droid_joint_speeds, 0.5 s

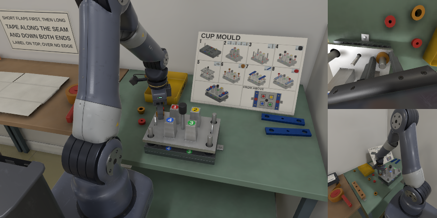R joints 7 30 105 0 45 60, 431 -47 80, 0 0 -100, 92 39 0, 36. Torso joints 526. Base. Camera -297 -297 681, 76 24 -61, 27 -96 -5

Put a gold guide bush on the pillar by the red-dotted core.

[0.00, -0.07, -0.02, 0.00, 0.09, 0.00, 0.63, 0.001, 0.000, 0.000, 0.000]
